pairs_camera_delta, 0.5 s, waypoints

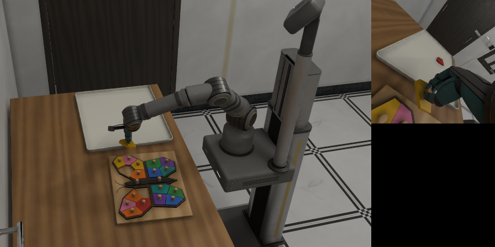R -225 62 1893, -8 80 59, -8 -59 80, 5, tips 13 28 104, 20 47 105, 6 45 105. Base. Camera 2053, 6 -81 -59

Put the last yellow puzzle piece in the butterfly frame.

position x=+19 y=+36 z=-39 rotation rx=-0.9 ry=+12.5 rz=+8.0 grip=-5 thumb thumb_x=+0 thumb_y=+6 thumb_z=-2 index index_x=-1 index_y=-4 index_z=-2 middle middle_x=+0 middle_y=-1 middle_z=+0
